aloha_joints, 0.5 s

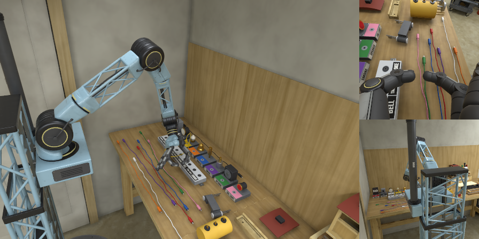R joints 1 51 16 111 -68 63 -111, 631 -69 117, -6 -71 -70, -100 3 5, 15, tips 0 -20 158, 30 125 157, 0 18 160, -30 125 157. Torso joints 664. Base. Camera 112 -981 973, 42 77 -47, 89 -46 5
[0.010, 0.896, 0.276, 1.938, -1.183, 1.098, -1.942, 0.10, 0.000, -0.020, 0.158, 0.030, 0.125, 0.157, 0.000, 0.018, 0.160, -0.030, 0.125, 0.157, 0.664, 0.000, 0.000, 0.000]

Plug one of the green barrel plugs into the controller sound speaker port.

[0.004, 0.997, 0.229, 1.923, -1.227, 1.135, -1.978, 0.10, 0.000, -0.020, 0.158, 0.030, 0.125, 0.157, 0.000, 0.019, 0.160, -0.030, 0.125, 0.157, 0.664, 0.000, 0.000, 0.000]
